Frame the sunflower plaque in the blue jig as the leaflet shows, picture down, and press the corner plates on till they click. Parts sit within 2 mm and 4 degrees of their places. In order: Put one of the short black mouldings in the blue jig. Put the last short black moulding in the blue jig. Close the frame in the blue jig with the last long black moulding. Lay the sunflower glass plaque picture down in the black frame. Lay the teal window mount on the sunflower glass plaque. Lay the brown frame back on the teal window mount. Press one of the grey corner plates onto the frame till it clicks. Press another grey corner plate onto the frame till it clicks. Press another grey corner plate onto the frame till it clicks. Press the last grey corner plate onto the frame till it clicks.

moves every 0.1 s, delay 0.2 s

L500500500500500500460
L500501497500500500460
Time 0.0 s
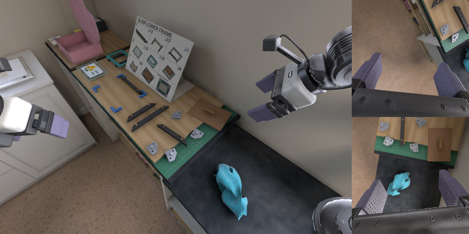C551 R555573322456585530544492589094e652546281 L430574299505594533600494502094e402544208 E456551

L499502492500501499460
L498505483501501499460
L497507473502501498460
L497510461503503497467
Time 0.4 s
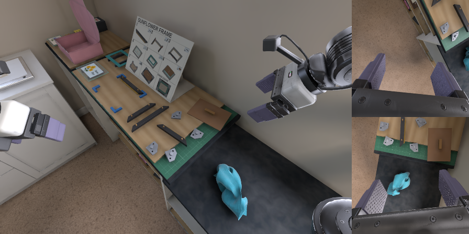C551 R555573322456585530544492589094e652546280 L430575297506594533600493502078e401544206 E456551

L496514450503504496500
L495516443502504495500
L495517440502504495500
L495517440503504494500
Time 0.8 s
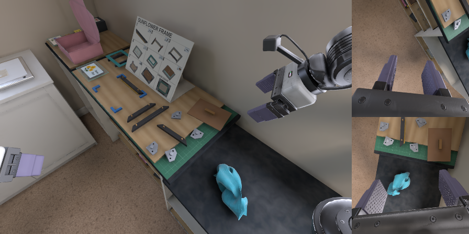C551 R555573322456585530544492589094e652546280 L428580279511592537599489497042e394549190 E456551

L495518439502504494500e497519433
L495518439501505494500e503517431
L495518439501505493500
L495519439501505493500
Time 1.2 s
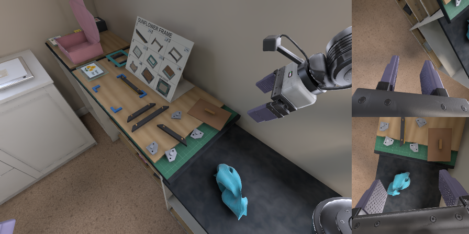C551 R555573322456585530544492589094e652546280 L426587252521589540598481491041e389558162 E456551

L495519439500505493500
L495519439500505493500
L495519439499505493500
L495520438499505493500
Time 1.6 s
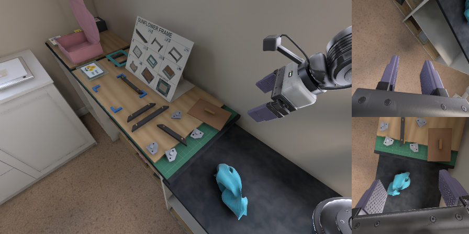C551 R555573322456585530544492589094e652546280 L424595226533586539594472483041e396567131 E456551

L494520439499505493500
L494520439498505493500
L495520439497506492500e543504459
L495520439497506493500e541504466
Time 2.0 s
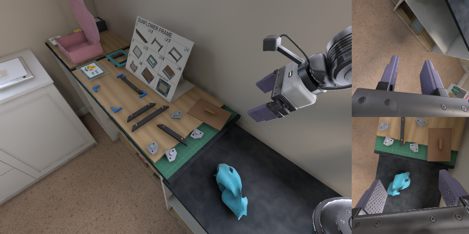C551 R555573322456585530544492589094e652546281 L422604199544582536590462477041e413571105 E456551

L495519442497505493500e538502472
L495517449497505494500e530499479
L496515458497504495500e522498487
L496511469497503497500e514498492
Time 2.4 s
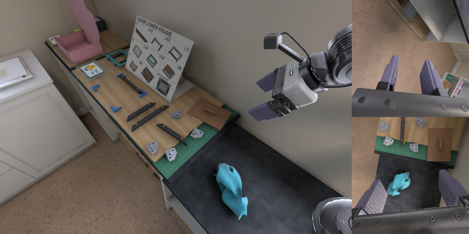C551 R555572322456585530544492589094e652546281 L420611173555578529583452472041e431572089 E456551

L497507480498502498500e508499495
L499504490e504500498
hold
hold
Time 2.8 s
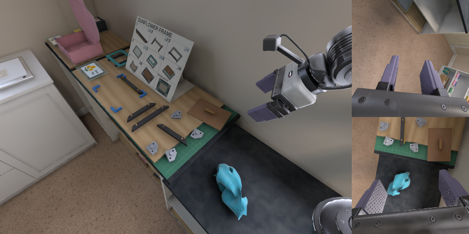C551 R555573322456585530544492589094e652546281 L419616162560576525580447470041e439572085 E456551

hold
B501500498
B502500494
B504500489
B507500483
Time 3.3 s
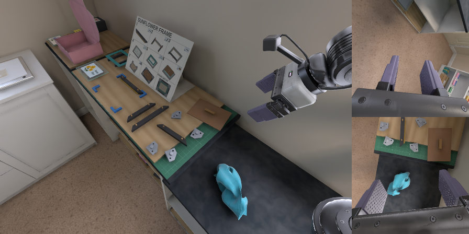C551 R555573322456585530544492589094e652546280 L419617161560576525580447470041e439572085 E456551

B510500477
B512500471
B514501466
B517502461
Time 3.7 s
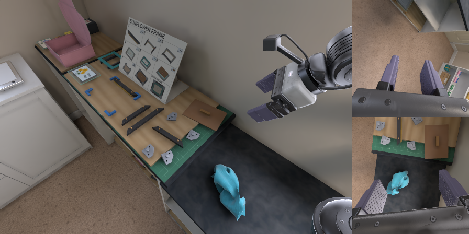C551 R552570322456585530545492589094e648543281 L415614163560576524579447470041e435569086 E456551

B521502456
B524503451
B526504447
B529506442
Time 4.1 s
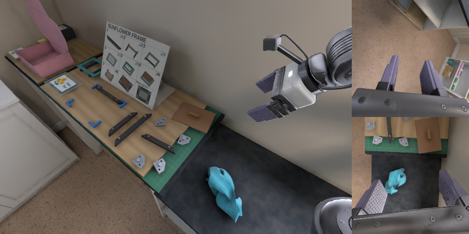C551 R553575322456585531546492588094e649548279 L414619164560576523579447469041e433574087 E456551

B532508438
B535510434
B537513431
B539517427
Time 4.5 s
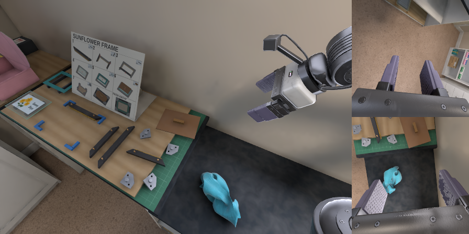C551 R553574322456585531547492588094e648547278 L412617166560576523579447468041e430572089 E456551

B541520425
B543523422
B543527420
B543531418
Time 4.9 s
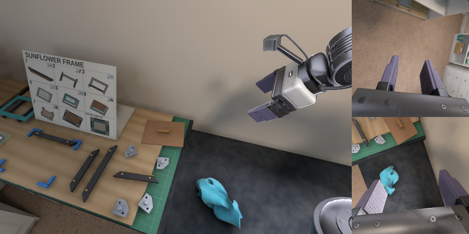C551 R551572319457585531548492587094e646545274 L408615165561576522578447467041e425570087 E456551

B543534417
B541538416
B538541415
B537543414
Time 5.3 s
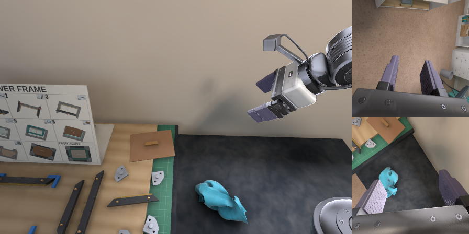C550 R554575322457585532548492587094e649548276 L411619168561576522578447467041e428574090 E456551

B534546415
B530548416
B526548417
B522548418
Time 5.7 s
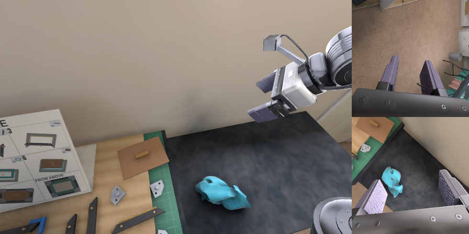C551 R551573320456584531547492588094e646546276 L410617164560576523579447468041e428572086 E456551

B518547420
B515546421
B511544424
B508542427
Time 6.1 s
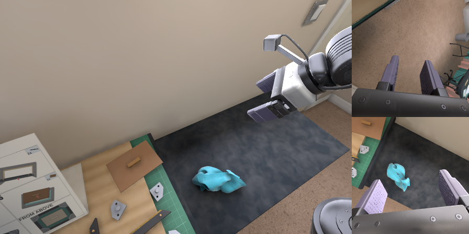C550 R553573323457584531547492588094e648546278 L411617168561576522578447467041e429572090 E456551

L501500500 B505539430
B503536434
B501533437
B499530441
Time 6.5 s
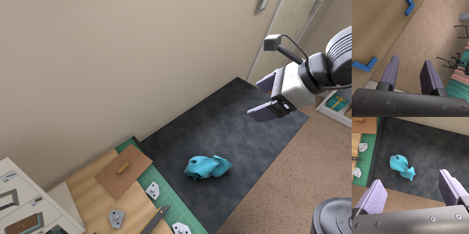C551 R553572319456584531546492588094e649545276 L414615162560576523579447468041e432570084 E456551

B498526445
B497523451
B497520456
B497517460
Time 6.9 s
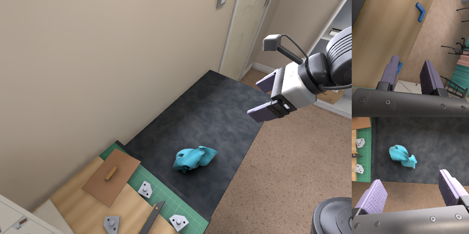C551 R554572322456585531546492588094e650545279 L414616165560576523579447468041e433571088 E456551

B496514465
B497512470
B498509476
B497507482
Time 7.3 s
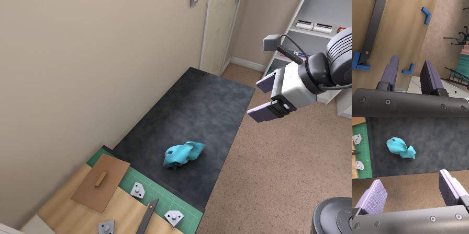C551 R551575326456584530546492589094e647549283 L412619168560576523579447469041e432574091 E456551

B498505487
B500502493
hold
hold
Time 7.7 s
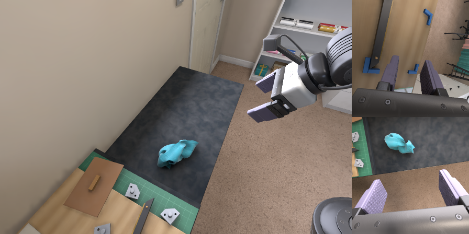C551 R553573322456585530544492589094e649546281 L417616162560576524580447470041e437572085 E456551

hold
hold
hold
hold
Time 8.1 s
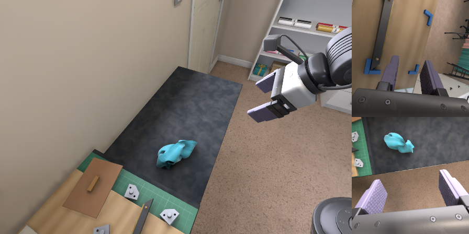C551 R552573322456585530544492589094e649546282 L417616162560576525580447470041e437572085 E456551

hold
R500499500 L500499500
R500497500e500497500 L500497500e500497500
R500494500e500493500 L500494500e500493500
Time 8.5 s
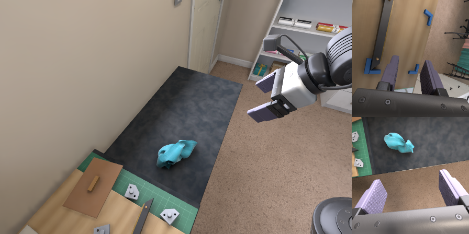C551 R552573322456585530544492589094e649546282 L417616162560576525580447470041e437572085 E456551

R500490500e500489500 L500490500e500489500
R500486500e500486500 L500486500e500486500
R500483500e500482500 L500483500e500482500
R500480500e500479500 L500480500e500479500
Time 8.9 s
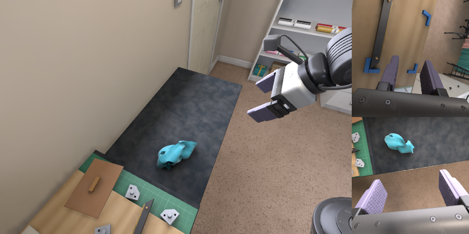C551 R554572322456585530545492589094e650545280 L417616162560576524580447470041e437571085 E456551

R500477500e500477500 L500477500e500477500
R500474500e499477500 L500474500e500477500
R500474500e499479501 L500474500e500479500
R500478500e500480501 L500478500e500481500
